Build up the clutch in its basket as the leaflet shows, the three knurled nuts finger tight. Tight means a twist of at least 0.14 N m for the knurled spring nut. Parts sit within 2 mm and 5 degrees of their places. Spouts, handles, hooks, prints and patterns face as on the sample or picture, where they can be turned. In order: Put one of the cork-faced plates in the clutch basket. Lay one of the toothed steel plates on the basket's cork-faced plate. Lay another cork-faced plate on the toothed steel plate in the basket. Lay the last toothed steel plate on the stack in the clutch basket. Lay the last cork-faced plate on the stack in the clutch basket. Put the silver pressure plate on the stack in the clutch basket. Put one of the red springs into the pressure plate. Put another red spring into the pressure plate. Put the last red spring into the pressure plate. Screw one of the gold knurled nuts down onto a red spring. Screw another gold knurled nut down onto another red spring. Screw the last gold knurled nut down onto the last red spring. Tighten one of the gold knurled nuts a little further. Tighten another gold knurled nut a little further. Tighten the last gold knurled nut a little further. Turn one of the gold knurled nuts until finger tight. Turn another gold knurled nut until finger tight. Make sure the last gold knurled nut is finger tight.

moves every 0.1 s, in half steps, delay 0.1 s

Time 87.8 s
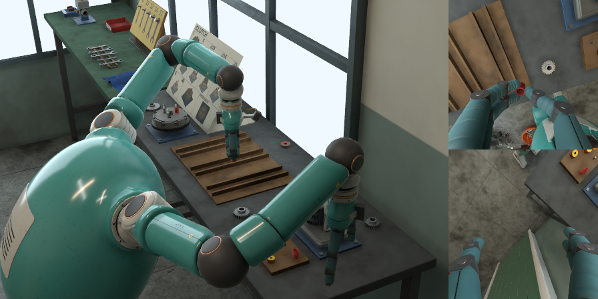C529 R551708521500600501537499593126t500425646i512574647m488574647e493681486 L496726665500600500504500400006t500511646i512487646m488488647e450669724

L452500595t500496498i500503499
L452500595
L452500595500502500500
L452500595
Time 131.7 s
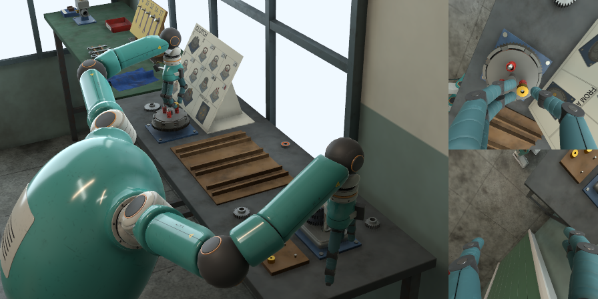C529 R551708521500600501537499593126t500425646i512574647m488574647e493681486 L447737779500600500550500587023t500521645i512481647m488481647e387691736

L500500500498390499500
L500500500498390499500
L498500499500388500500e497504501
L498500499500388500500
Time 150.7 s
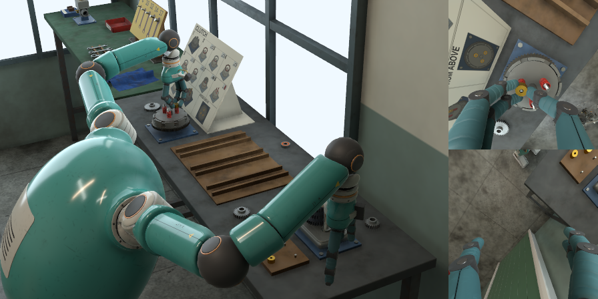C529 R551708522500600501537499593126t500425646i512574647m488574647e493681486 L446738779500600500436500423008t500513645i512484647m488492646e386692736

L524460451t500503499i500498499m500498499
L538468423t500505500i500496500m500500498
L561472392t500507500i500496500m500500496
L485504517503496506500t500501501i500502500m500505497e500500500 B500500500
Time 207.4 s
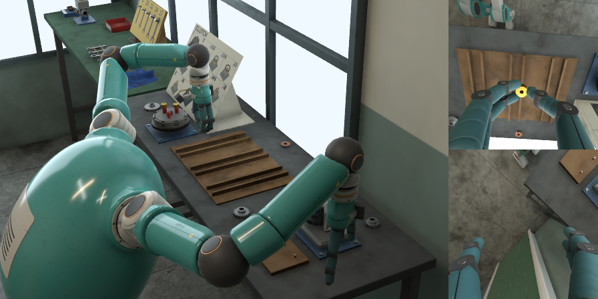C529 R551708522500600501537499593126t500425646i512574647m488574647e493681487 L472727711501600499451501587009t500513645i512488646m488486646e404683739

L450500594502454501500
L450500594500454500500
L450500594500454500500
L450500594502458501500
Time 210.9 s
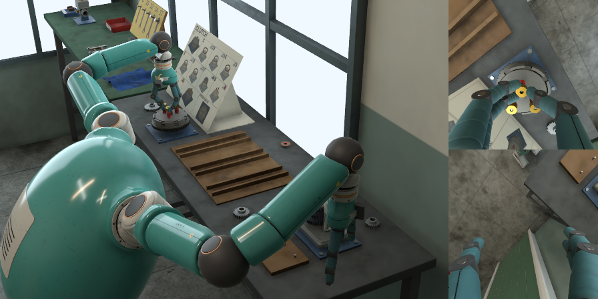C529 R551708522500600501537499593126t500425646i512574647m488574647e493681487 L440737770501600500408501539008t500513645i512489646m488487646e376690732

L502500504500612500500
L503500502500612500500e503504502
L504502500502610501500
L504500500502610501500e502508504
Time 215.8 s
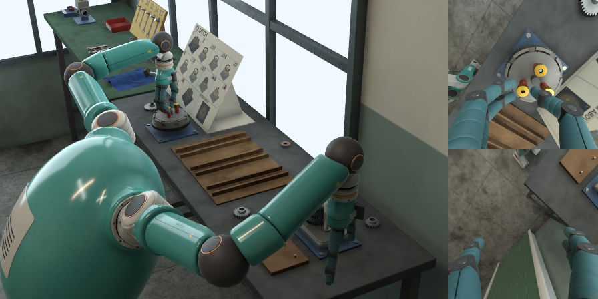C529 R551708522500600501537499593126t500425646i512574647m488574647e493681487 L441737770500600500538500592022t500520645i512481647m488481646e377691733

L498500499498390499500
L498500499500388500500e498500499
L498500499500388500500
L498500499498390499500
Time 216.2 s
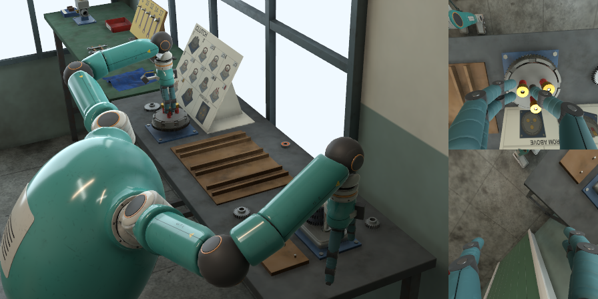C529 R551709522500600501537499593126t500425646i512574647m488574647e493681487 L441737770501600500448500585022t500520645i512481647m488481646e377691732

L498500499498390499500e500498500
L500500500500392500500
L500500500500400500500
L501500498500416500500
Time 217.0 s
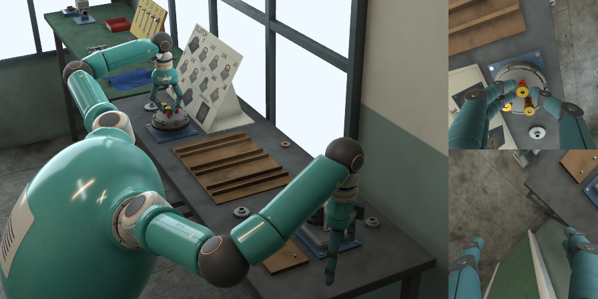C529 R551709522500600501537499593126t500425646i512574647m488574647e493681487 L441737770500600500400500490022t500520645i512481647m488481646e377690732

L497500501498502499500t500496500i500505500m500504500
L497502501498504499500t500495500m500505500
L497502501500506500500i500505500
L497502501499512502500t500495500i500506500m500505500
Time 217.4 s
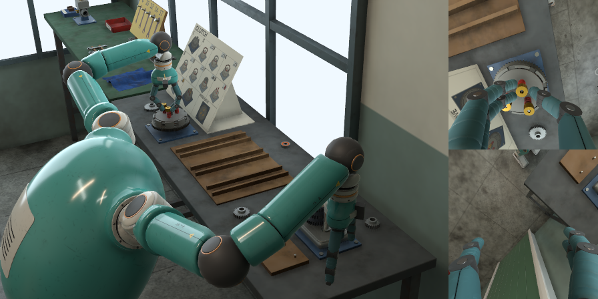C529 R551708522500600501537499593126t500425646i512574647m488574647e493681487 L440737770501600500400501492017t500517645i512484647m488484647e376690732

L497500501500530500500t500495500i500506500m500505500
L499500502500554500500t500495500i500501499m500500499
L499500502502580501500t500495498i500505497m500504498e502502501
L499502502502600501500t500490495i500510495m500509496
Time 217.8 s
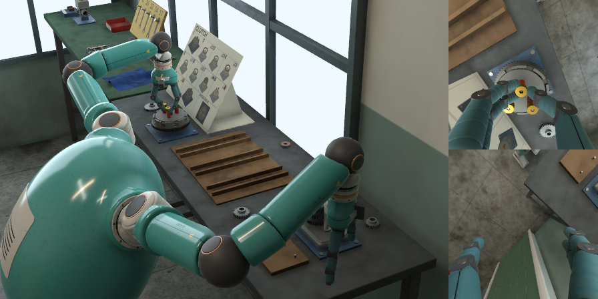C529 R551708522500600501537499593126t500425646i512574647m488574647e493681487 L440737770500600499403500523011t500513646i512485647m488485647e377690732

L502502501500608500500t500487493i500515494m500513495e501510503
L502500501500610500500i500513495
L502500501500610500500t500487494
L502498501500610500500e503504502
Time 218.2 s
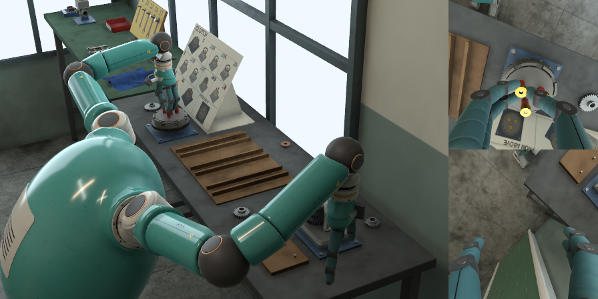C529 R551708522500600501537499593126t500425646i512574647m488574647e493681487 L440738770500600500449500586008t500512645i512487646m488487646e377691732

L501498498500610500500
L501500498500610500500
L501500498500612500500e502502501
L501498498500612500500
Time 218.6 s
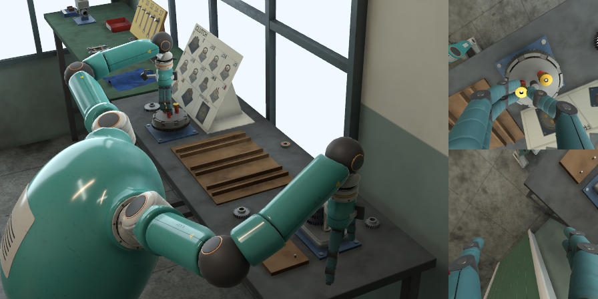C529 R551708522500600501537499593126t500425646i512574647m488574647e494682487 L441738771500600499519501598008t500513645i512488646m488487646e377691733

L501498498500610500500e499510502
L499500497500610500500
L499500497501610498500
L499498497503610499500e498502499
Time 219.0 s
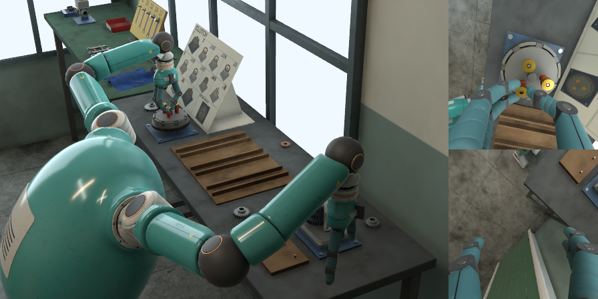C529 R552708522500600501537499593126t500425646i512574647m488574647e493681487 L441738770500600499591500542008t500513645i512488646m488488646e378692733

L498498496502610501500
L498500496500610500500e499510502
L498500496500610500500
L497498498500610500500
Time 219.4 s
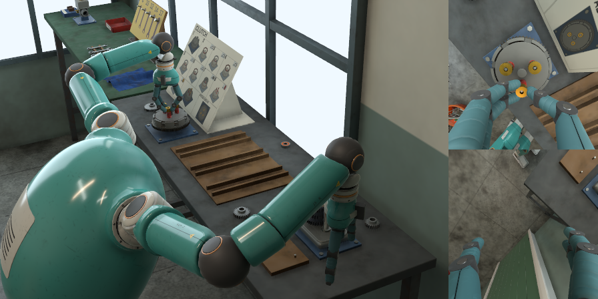C529 R552708522500600501537499593126t500425646i512574647m488574647e493681487 L441738770500600500592499462008t500513645i512488646m488488646e377693733

L497498498500610500500e498504499
L497500498500610500500
L497500498500612500500e497510501
L496500500500612500500
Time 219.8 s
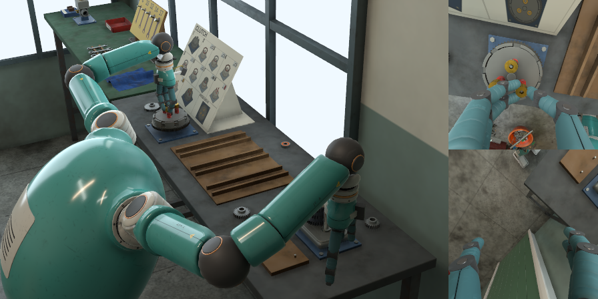C529 R551708522500600501537499593126t500425646i512574647m488574647e493681487 L441738769500600500534500406008t500513645i512488646m488488646e377694733

L496500500500610500500
L496498500500608500500e498504499
L496498500500598500500
L496500500500582500500
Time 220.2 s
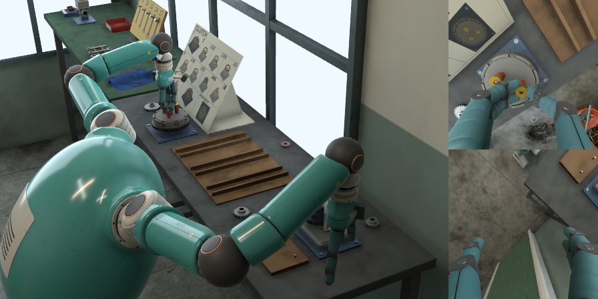C529 R552709522500600501537499593126t500425646i512574647m488574647e493681487 L440738769500600499455500411008t500513645i512487646m488488646e377695733

L497500501500550500500
hold
hold
hold
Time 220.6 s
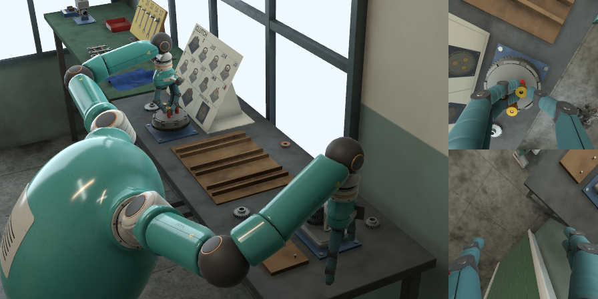C529 R551708522500600501537499593126t500425646i512574647m488574647e493681487 L440738769500600499430500429008t500513645i512487646m488488646e377694733

L499498502500498500500t500493497i500506498m500505498
L499496502500492500500t500499500i500501500m500501500
L499498502500468500500t500501500i500499500m500499500e502504501
L500498500500442500500t500503500i500497500m500498500
L500498500500416500500t500504499i500496499m500496499e498500499
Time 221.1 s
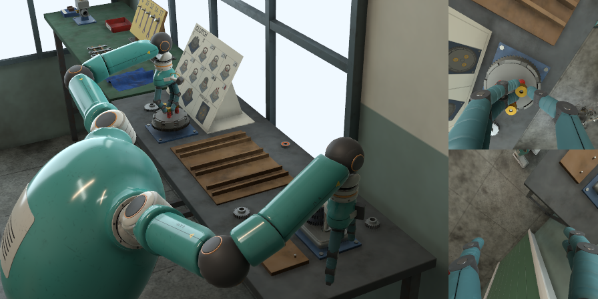C529 R551709522500600501537499593126t500425646i512574647m488574647e494682487 L440738769500600499437500422011t500514646i512486647m488486646e377694733

L502500501500400500500t500505500i500496500m500495500
L502500501500392500500i500496500m500496500e502500501
L503500499500390500500
L502500501500390500500i500499500
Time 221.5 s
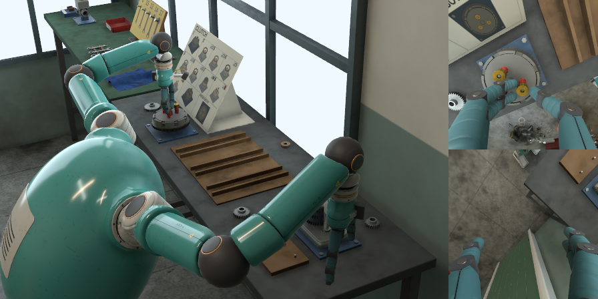C529 R551708522500600501537499593126t500425646i512574647m488574647e494682487 L440738769500600500503500400020t500519645i512482647m488482646e377694733

L500500500500390500500t500501500e502498501
L502500501500388500500
L502500501500388500500e502500501
L502500501500390500500
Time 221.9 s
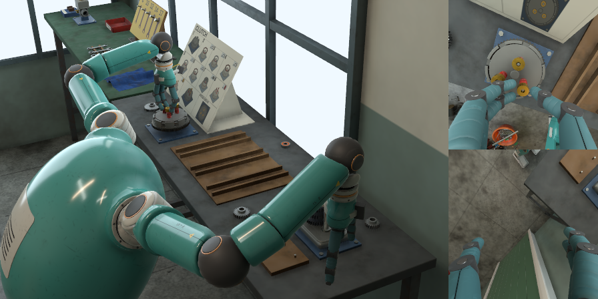C529 R551708522500600501537499593126t500425646i512574647m488574647e493681487 L441738770500600500583500444022t500520645i512481647m488481646e377693733

L502500501500390500500
L500500500500390500500e500498500
L499500502500390500500
L499500502498388499500e500500500
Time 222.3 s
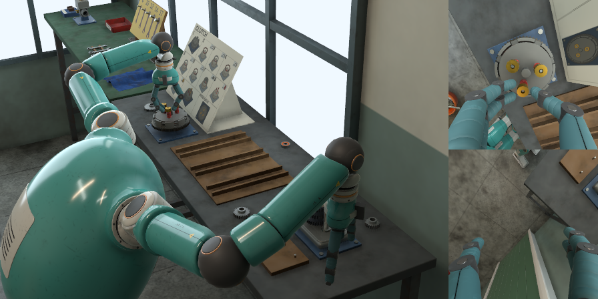C529 R551708522500600501537499593126t500425646i512574647m488574647e493681487 L441738770500600500599500513022t500520645i512481647m488481646e377693733

L499500502498388499500
L499500502500390500500
L500500500500390500500e500498500
L498500499500390500500
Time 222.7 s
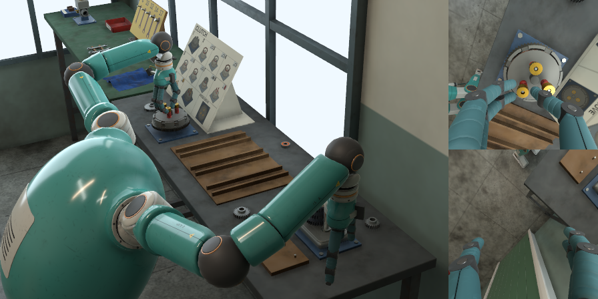C529 R551708522500600501537499593126t500425646i512574647m488574647e493681487 L441738770500600500556500583022t500520645i512481647m488481646e377691733

L497500501499390502500e500500500
L498500499499390502500
L500500500500390500500
L498500499500390500500e498498499
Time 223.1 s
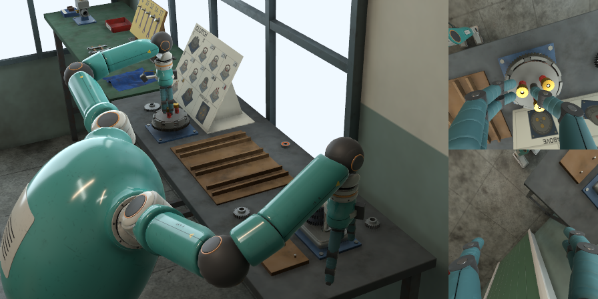C529 R551708522500600501537499593126t500425646i512574647m488574647e493681487 L440738770500600500477500597022t500520645i512481647m488481646e377691732

L498500499500388500500
L500500500500388500500e498500499
L500500500500392500500
L501500498500402500500
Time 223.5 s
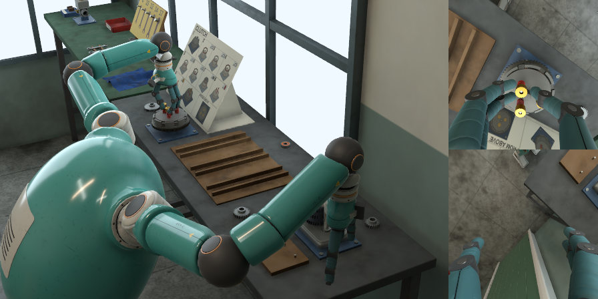C529 R551708522500600501537499593126t500425646i512574647m488574647e493681487 L440738770500600500412500548022t500520645i512481647m488481646e377691732

L499500497500416500500e498500499
L500500500500450500500
hold
L500500500
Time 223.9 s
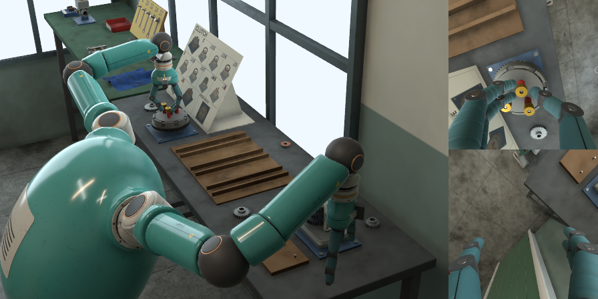C529 R551708522500600501537499593126t500425646i512574647m488574647e493681487 L440738770500600500400500491022t500520645i512481647m488481646e377690732

hold
Lt500496500i500504500m500503500
Lt500495500i500505500m500504500
L500502500500504500500t500495500i500505500
L498502499500508500500t500495500i500505500m500504500
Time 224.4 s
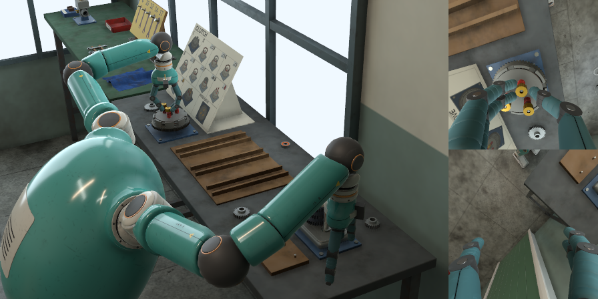C529 R551708522500600501537499593126t500425646i512574647m488574647e493681487 L440738770500600500400500491017t500517645i512483647m488483646e377690732

L498502499500512500500t500495500i500505500m500504500
L499500502500530500500t500495500i500501500m500499500
L499500502500552500500t500496498i500504498m500503499
L499500502500578500500t500490495i500509496m500508497e500504500
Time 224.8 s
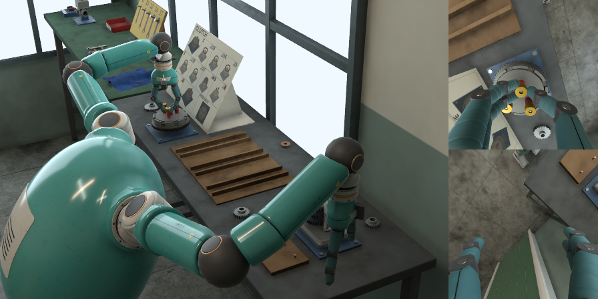C529 R551708522500600501537499593126t500425646i512574647m488574647e493681487 L440738770500600500400500503011t500514646i512486647m488485647e376690732

L502500501500600500500
L502500501500608500500e501508503
L502500501500610500500i500509497m500508497
L502500501500610500500t500490496i500509497
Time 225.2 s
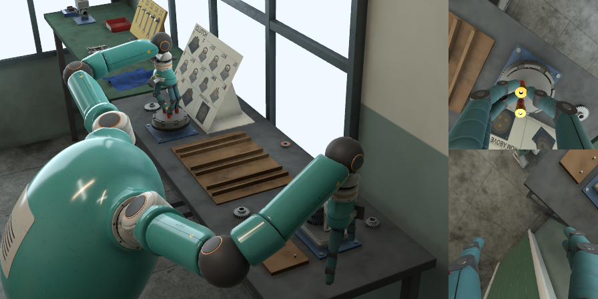C529 R551708522500600501537499593126t500425646i512574647m488574647e493681487 L440738770500600500432500574009t500513645i512487646m488486646e377691732

L503500499500612500500e503504502
L503500499500612500500
L503500499500610500500t500488494i500509496m500509497
L503500499500610500500t500486494i500510496m500510497e502504501
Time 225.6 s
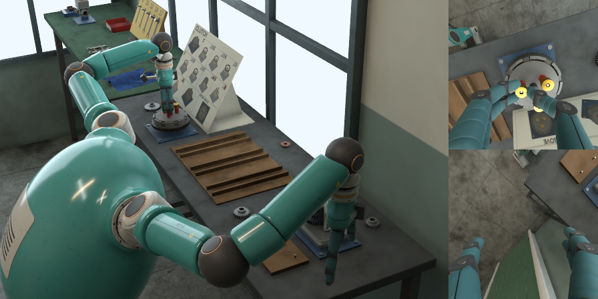C529 R551709522500600501537499593126t500425646i512574647m488574647e493681487 L441738770500600500499500600009t500513645i512488646m488486646e377691733

L502500497500610500500t500486493i500511495
L502500497500610500500i500511496e499510502
L500500496500612500500
L500500496501612498500
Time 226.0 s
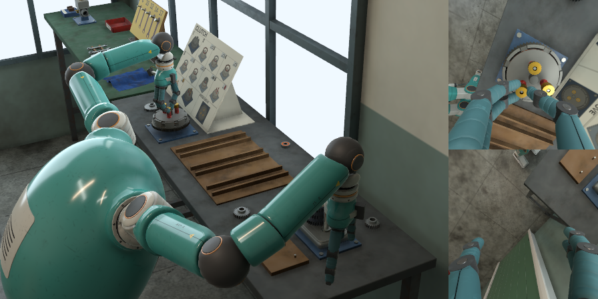C529 R551708522500600501537499593126t500425646i512574647m488574647e493681487 L441738770500600499580500560008t500513645i512488646m488487646e378692733

L500500496501610498500e498502499
L500498496500610500500
L498500496502610501500e499510502
L498500496502610501500
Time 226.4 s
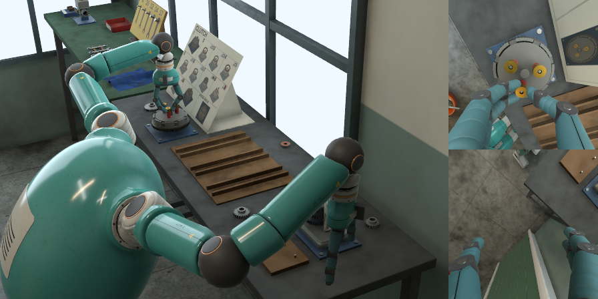C529 R551709522500600501537499593126t500425646i512574647m488574647e494682487 L441738770500600499600499492008t500513645i512488646m488487646e378692733

L498500496500610500500
L498500496500610500500e498504499
L495500497500610500500
L495498497500610500500e497510501
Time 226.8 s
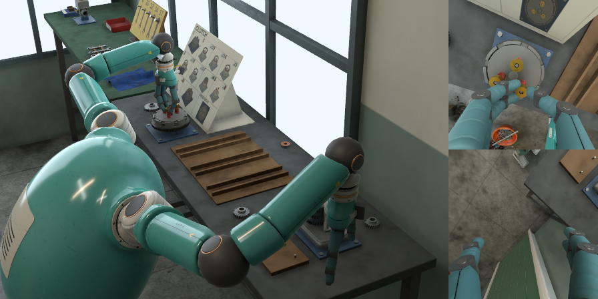C529 R551709522500600501537499593126t500425646i512574647m488574647e494682487 L441738769500600500553500415008t500513645i512488646m488487646e377694733

L494500499500610500500
L496500500500610500500
L496500500500608500500e498504499
L495500501500600500500
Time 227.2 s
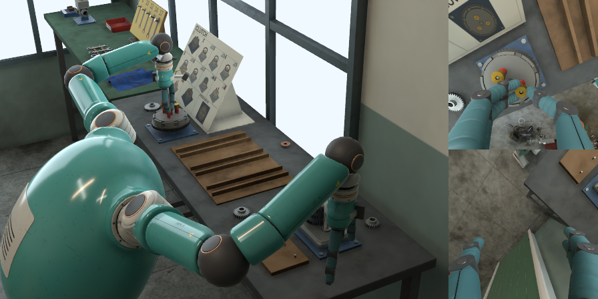C529 R551708522500600501537499593126t500425646i512574647m488574647e493681487 L441738769501600500483500402008t500512645i512488647m488487646e377694733

L495498501500584500500
L497500501500548500500
L497500501500516500500
hold
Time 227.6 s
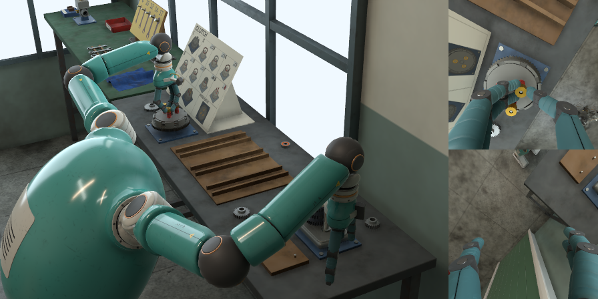C529 R551708522500600501537499593126t500425646i512574647m488574647e493681487 L440738769501600500431500428008t500512645i512488647m488487646e376694733

Lt500488495i500510496m500509496
Lt500490496i500508497m500507497
L499498502t500497499i500503499m500503499
L501498503500492500500t500501500i500499500m500499500
L502498501500468500500t500502500i500498500m500498500e503502502
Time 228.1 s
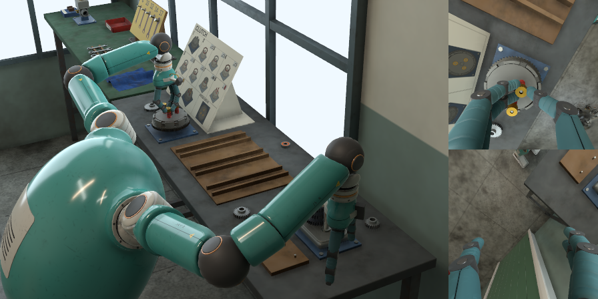C529 R551708522500600501537499593126t500425646i512574647m488574647e493681487 L440738769501600499430500428010t500513645i512487647m488486646e376694733

L500498500500442500500t500503499i500497500m500497500
L500498500500418500500t500503500i500496500m500496500e502500501
L500500500499400502500t500503500i500496500m500497500
L502500501499392502500i500497500e502500501
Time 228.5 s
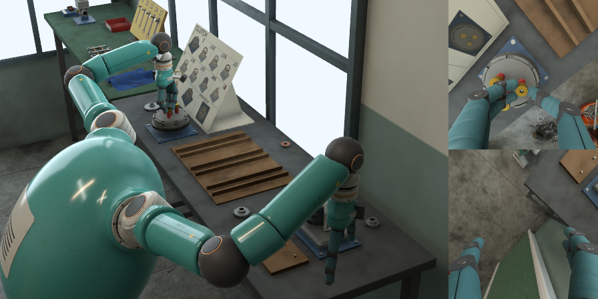C529 R551708522500600501537499593126t500425646i512574647m488574647e494681487 L440738769500600500482500402018t500517645i512483647m488482646e377694733

L503500499500390500500i500498500
L503500499500390500500t500502500m500499500
L502500501500388500500e502500501
L502500501500388500500
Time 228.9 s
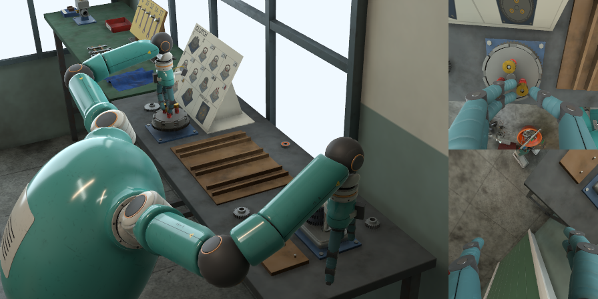C529 R551708522500600501537499593126t500425646i512574647m488574647e493681487 L441738769500600500553500415021t500519645i512481647m488481646e377693733

L502500501500390500500
L500500500500390500500e500500500
L500500500500390500500
L501500503500390500500
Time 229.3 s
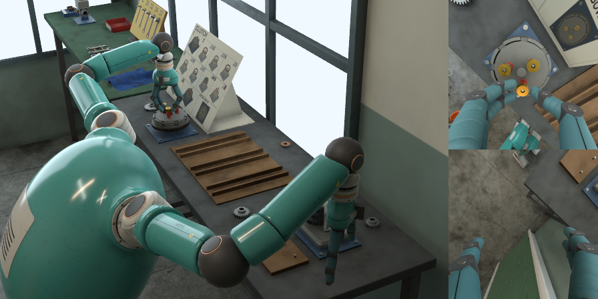C529 R551708522500600501537499593126t500425646i512574647m488574647e493681487 L441738769500600500600500492022t500520645i512481647m488481646e377693733

L501500503500388500500e500498500
L499500502500388500500
L499500502500390500500
L500500500500390500500e498500499
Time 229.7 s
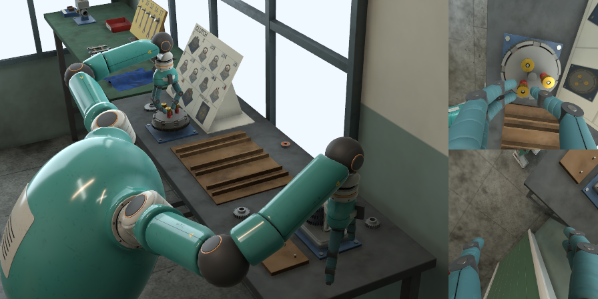C529 R551708522500600501537499593126t500425646i512574647m488574647e493681487 L441738770500600500579500561022t500520645i512481647m488481646e377692733

L498500499500390500500
L497500501498390499500
L499500502498390499500e498500499
L500500500500388500500
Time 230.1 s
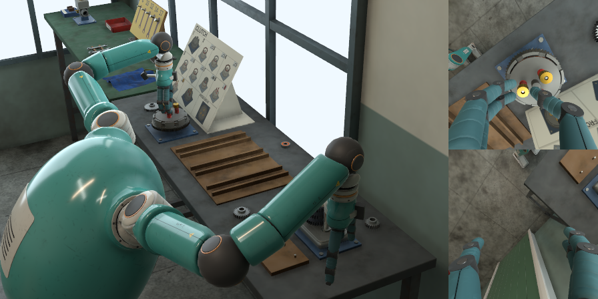C529 R551708522500600501537499593126t500425646i512574647m488574647e493681487 L441738770501600499498501600022t500520645i512481647m488481646e377692733

L498500499500388500500
L498500499500390500500e499494497
L498500499500390500500
L500500500500390500500e500500500
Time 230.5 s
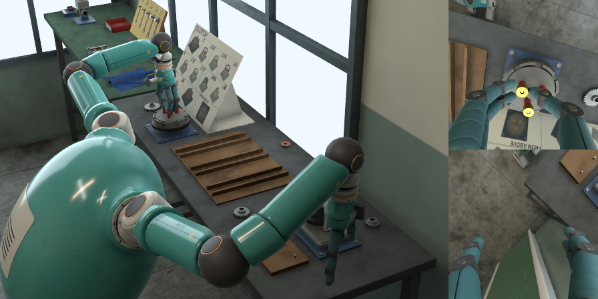C529 R551709522500600501537499593126t500425646i512574647m488574647e493681487 L440738770500600500432500573022t500520645i512481647m488481646e377691732

L500500500498390499500
L501500498498400499500
L499500497499418502500e500500500
L500500500500452500500
